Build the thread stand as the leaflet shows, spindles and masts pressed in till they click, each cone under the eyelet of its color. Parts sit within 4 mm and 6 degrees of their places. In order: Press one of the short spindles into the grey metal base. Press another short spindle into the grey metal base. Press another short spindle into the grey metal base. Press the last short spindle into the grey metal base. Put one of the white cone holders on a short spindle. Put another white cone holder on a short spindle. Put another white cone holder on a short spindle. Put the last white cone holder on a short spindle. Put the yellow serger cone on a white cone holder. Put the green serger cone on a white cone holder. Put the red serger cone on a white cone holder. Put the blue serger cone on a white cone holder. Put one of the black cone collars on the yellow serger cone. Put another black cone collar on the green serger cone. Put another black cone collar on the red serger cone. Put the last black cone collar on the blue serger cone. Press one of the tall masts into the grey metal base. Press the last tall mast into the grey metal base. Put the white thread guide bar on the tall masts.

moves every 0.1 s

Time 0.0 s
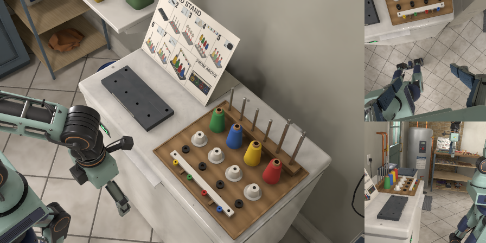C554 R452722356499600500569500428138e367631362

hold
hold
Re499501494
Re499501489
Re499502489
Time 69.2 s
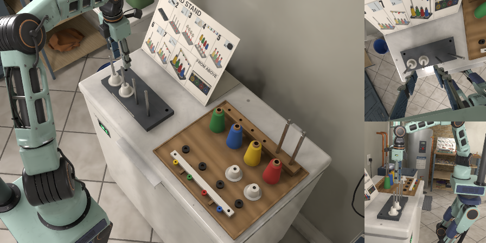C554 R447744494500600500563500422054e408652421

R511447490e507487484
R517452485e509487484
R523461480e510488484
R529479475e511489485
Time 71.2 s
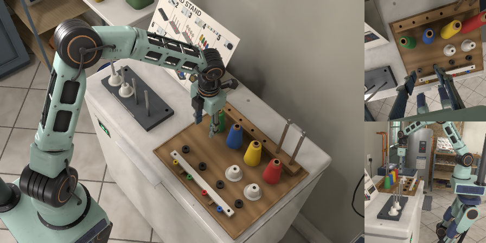C554 R520760428499600500563501422058e444648410

R538522466
R538522466
R537523467
R533527469
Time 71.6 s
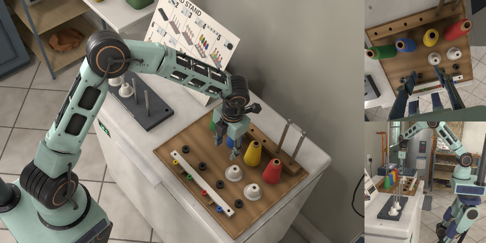C554 R537770414499600500563501422058e459656410

R528529474
R518527484
R508523493
R502515499
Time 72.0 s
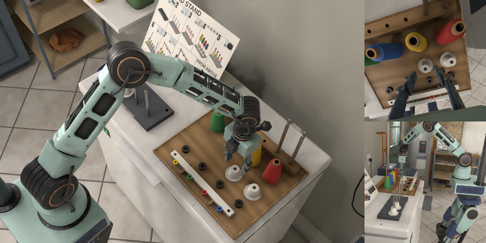C554 R543781408499600500563501422058e469664409

R500508500
R500503500
hold
hold
hold
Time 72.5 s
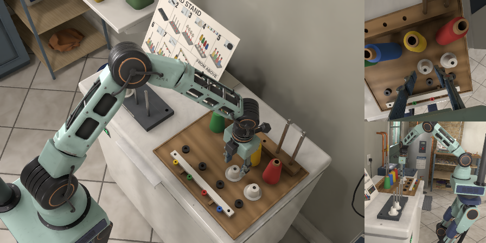C554 R543782408500600500563500422058e470665409

R500509500
R500518501500500500492e505510507
R500520500
R500516500500500500472
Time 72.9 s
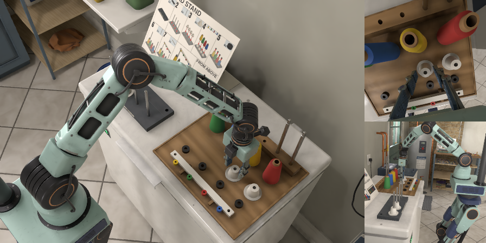C554 R544788408500600500563500422050e472668411

R500510500
R500504500
hold
hold
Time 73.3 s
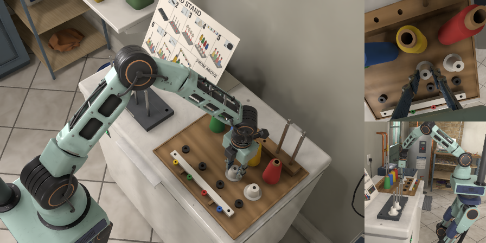C554 R543791408499600500563501422036e473669411

R500490500499500499490
R499478501
R494464505500500500500
R487457511
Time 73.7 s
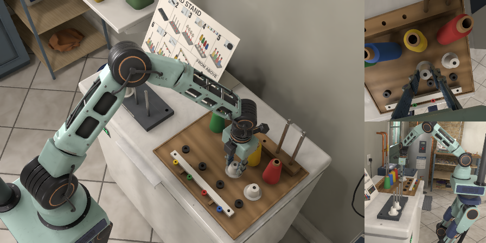C554 R542782409500600500563500422036e469664410

R477459520
R468467527
R464475531e464482506
R461480534
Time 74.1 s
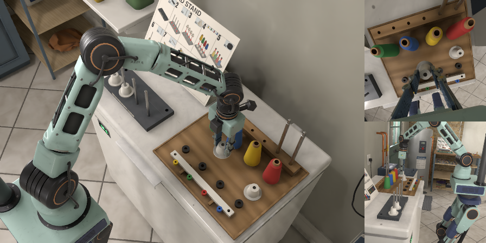C554 R530767419501600500563500422036e454653410

R460483535
R460484534
R460484534
R460484534
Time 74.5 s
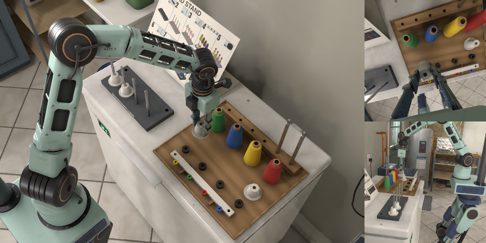C554 R515760432501600500563499422036e439647410

R460485533e473492498
R460484534e474493498
R460484535e476494497
R460483535e478495497
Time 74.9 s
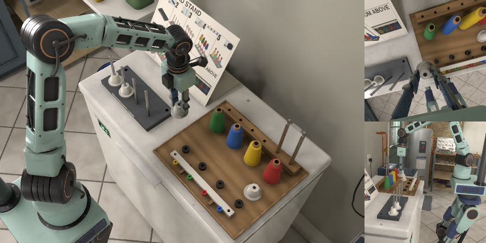C554 R495752449500600499563499422036e427644409

R461484534e480497498
R460484534e482498498
R460484534e483499499
R461484533e484500501
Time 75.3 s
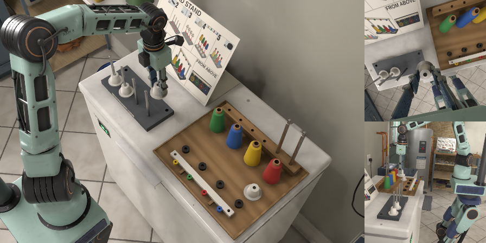C554 R478745464501600499563499422036e419643408

R460485534e485502504
R460488534e486504506
R466498529e488506509
R474509523501500501500e491507511
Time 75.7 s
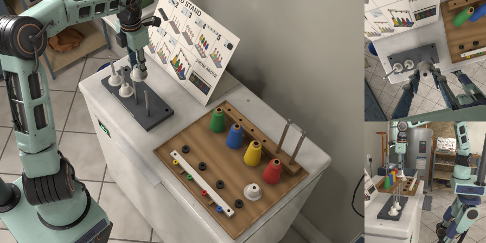C554 R461741478501600499563499422036e412644411

R484517514
R493520507
R497516502
R500508500
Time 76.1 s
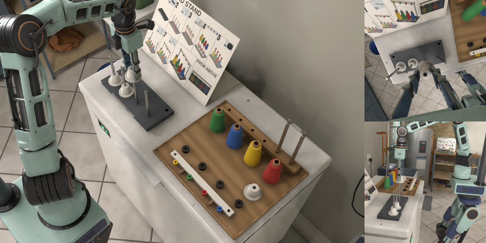C554 R457748482500600499563500422036e411647415

hold
hold
hold
R500502500
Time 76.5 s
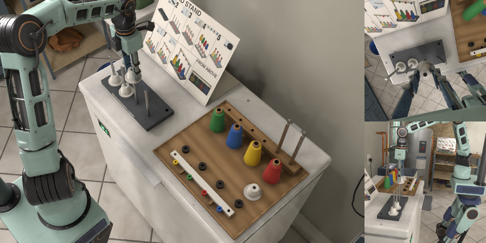C554 R457749482500600500563500422036e411647415

R499504500
R499505500
R499505500
R500505500
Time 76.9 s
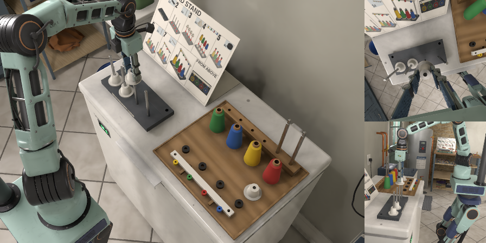C554 R457751482500600500563500422036e411647415

R500506500
R500506500
R500505500
hold
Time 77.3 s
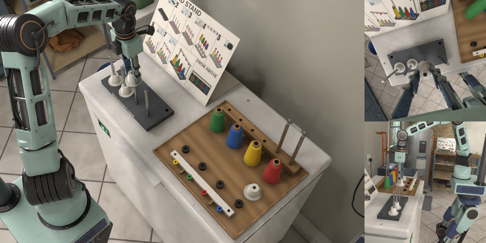C554 R457753482500600500563500422036e411648416

hold
hold
R500509500
R500520500
R500531500
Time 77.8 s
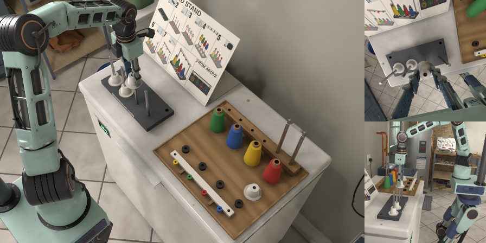C554 R457757482500600500563500422036e411649418

R500538500
R500541500
R501542500e500517519
R500539500
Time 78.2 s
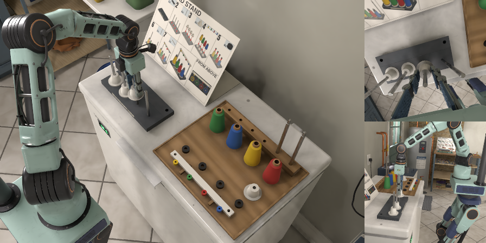C554 R457775482500600499563500422036e412656426

R499536500
R500527500
R500517500
R499507500
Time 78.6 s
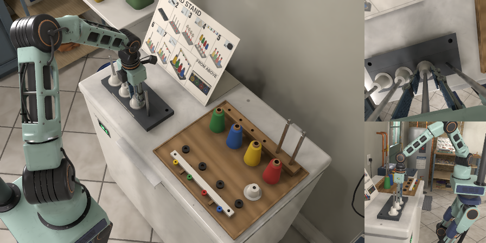C554 R457787482500600500562500422036e413661431

hold
R500504500
hold
R500503500500500500518
R500502500
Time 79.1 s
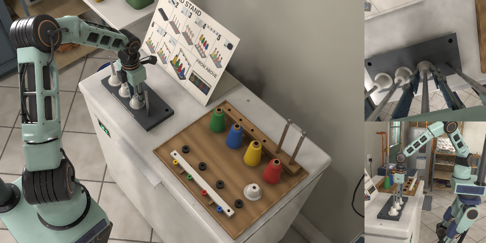C554 R457787482500600500562500422037e413661431

R500500500
R500497499
R500496499
R500489500
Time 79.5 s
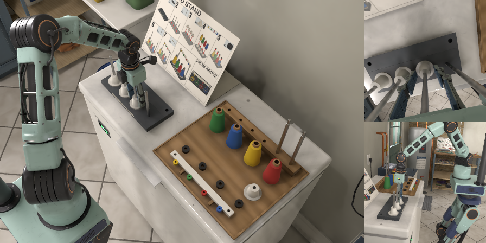C554 R457786482500600500562500422054e413660430

R500478500
R500463500
R501452499
R502447498
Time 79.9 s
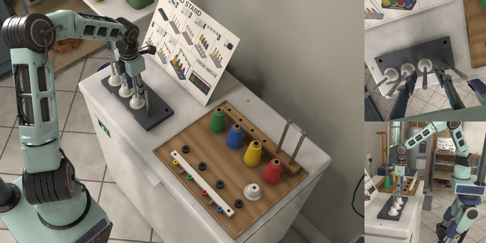C554 R457774482500600500563500422054e412654423

R504445497e497483478
R507446494e499484479
R510446490e503484478
R517452484
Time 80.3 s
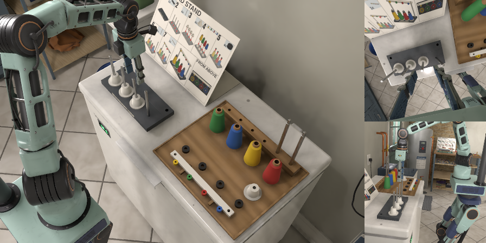C554 R459748479500600501563500422054e412646413

R524459479
R531475472
R536492468
R539506466
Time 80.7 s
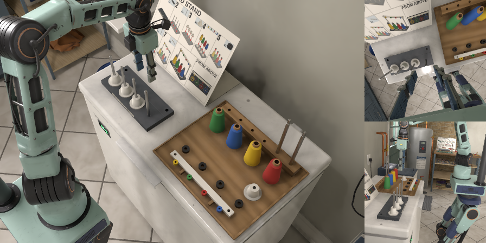C554 R472736468500600500563500422054e417641404

R540514465499500500504
R539517465e513502502
R539518465e514503504
R538517466e516503504
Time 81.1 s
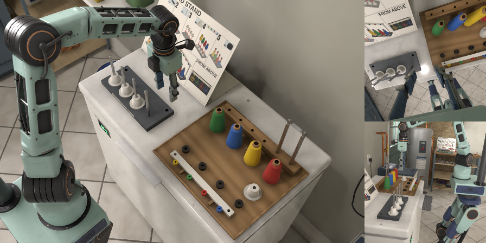C554 R489743452499600500563500422058e424641404

R539517465
R540517464
R539517465
R538517465
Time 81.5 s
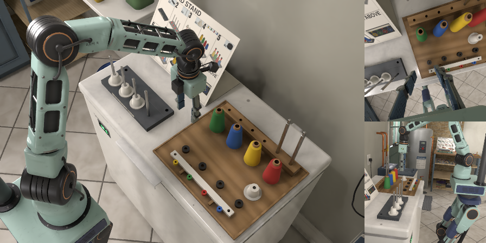C554 R506751437499600500563501422058e433643406

R539517464
R539516466e527512506
R540517465e529514506
R539517465
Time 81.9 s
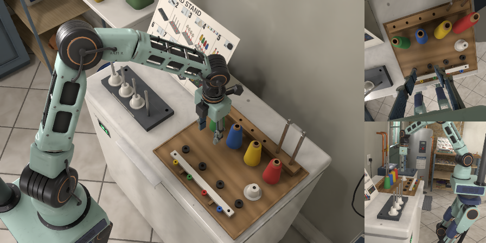C554 R523758422499600500563501422058e447649409

R538516465
R538516465
R539517465
R539517465
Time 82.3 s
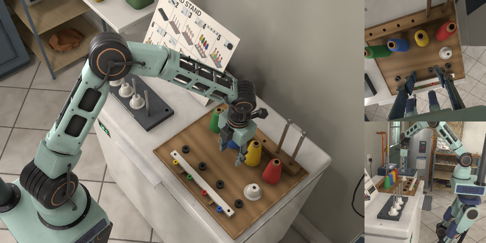C554 R540766406499600500563501422058e463656406

R538518465e533522493
R535521468
R530526473
R519526483
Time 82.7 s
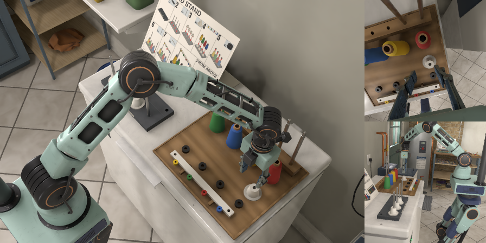C554 R555775392499600500563501422058e478667402

R509522493
R502514499499500498500
R500508500
hold
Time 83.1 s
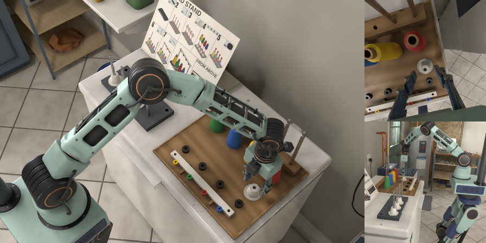C554 R558782390500600499563500422058e481671402

R500501500
hold
hold
R500509501
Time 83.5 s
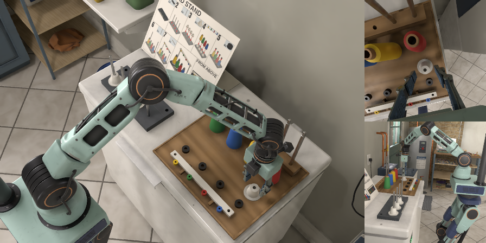C554 R558783390500600499562499422058e481671402

R500518501500500500491
R501520501
R500516500500500500469
R500510500
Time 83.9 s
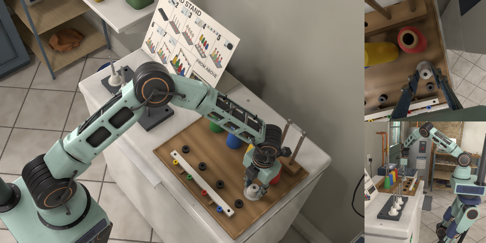C554 R558790391500600499563499422036e483674403

hold
R500503500
hold
hold
R500493500
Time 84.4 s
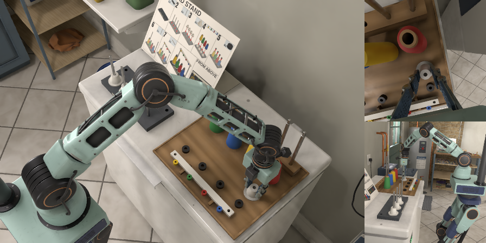C554 R558790391500600499563499422035e484675402

R498481501
R492469507e484482503
R484465514e477478507
R473469523e470475511
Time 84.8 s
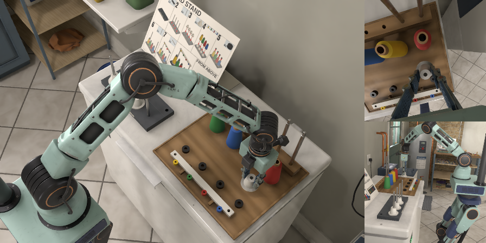C554 R554779394501600500562499422035e477667404

R465477531e466475512
R461481535e463476512
R460482535e463479510
R460482534e463480507
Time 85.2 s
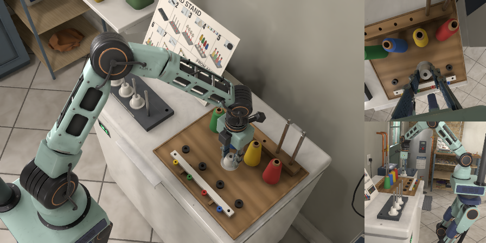C554 R538770408501600499563499422035e461656408

R460482534e464482505
R460483534e465484503
R460483535e466485501
R460483535e467486499
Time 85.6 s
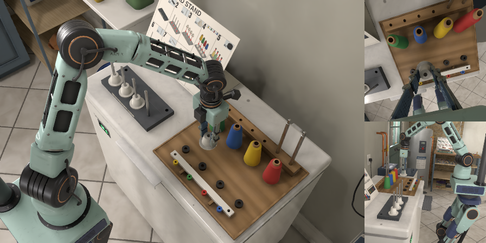C554 R518761425501600499563499422035e445649410

R460482534e468488497
R461483533
R460483534
R460483535
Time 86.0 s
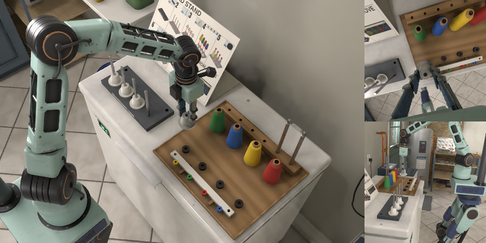C554 R501753439501600499563499422035e431644407

R460483535
R460482535
R459482535e479496497
R459483535e480498499
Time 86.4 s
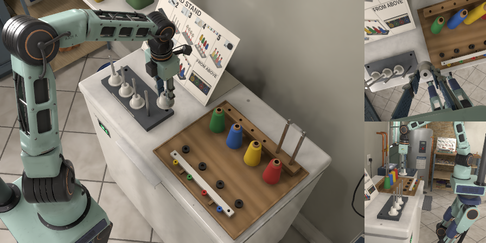C554 R486747453501600499563499422035e421641405

R460485534e483499500
R466491530e487501502
R472499524e490503505
R482509516e494504508
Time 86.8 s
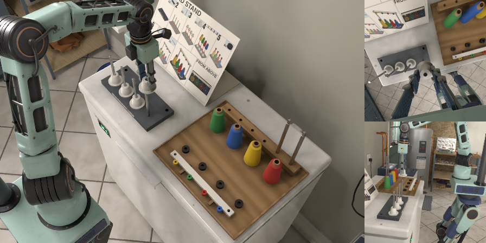C554 R470743467501600498563498422035e415641406

R491516508e497505509
R497514503
R500508500
R500503499
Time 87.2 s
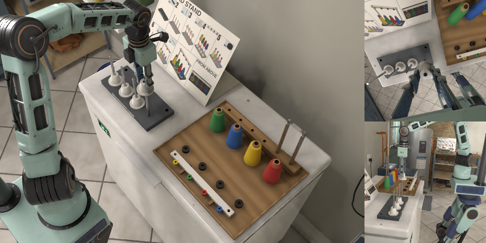C554 R468748468500600499563499422035e414643409

hold
hold
R501500500
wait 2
R500501501
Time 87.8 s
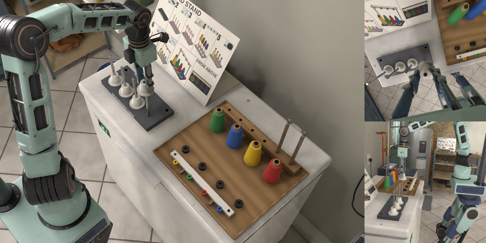C554 R468748468500600499563499422035e414643409

R500503501
R500504501
R500504500
R500504500
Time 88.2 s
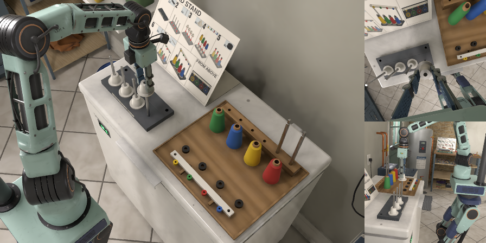C554 R469750468500600499563499422035e414644410

R500505500
R500506500
R500505500
hold
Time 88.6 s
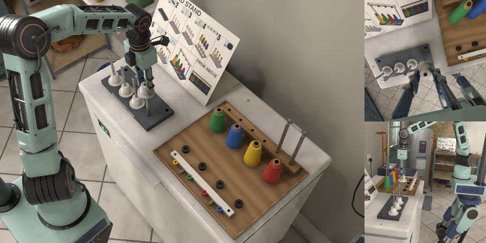C554 R469752468500600499563499422035e415644411

hold
hold
R500510500
R500520500
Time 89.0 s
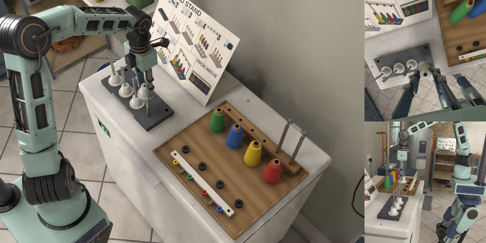C554 R468755468500600499563499422035e415645411

R500531501
R500537501
R500542500
R500541500e503515519
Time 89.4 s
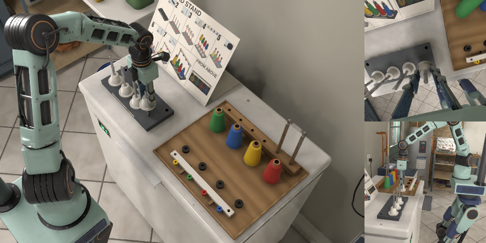C554 R468769468500600498563499422035e416650419

R500539500e503517520
R500535500
R500527500
R500518500
